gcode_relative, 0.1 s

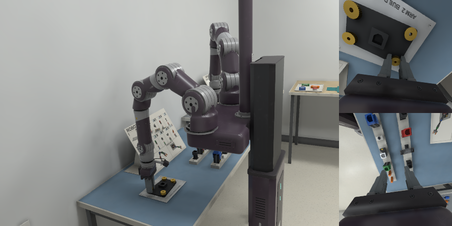R 235 -414 254, 0 1 -100, 100 -4 0, 48. L 369 141 26, -1 0 -100, -25 97 0, 23. Base. Camera -364 1106 762, 50 -82 -29, -86 -50 -8

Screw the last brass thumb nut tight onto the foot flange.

T1 G91 G1 X-0.3 Y0.1 Z0.1
T2 G91 G1 X0.0 Y0.0 Z0.0 A-0.3 B0.0 C-12.1 S6.9
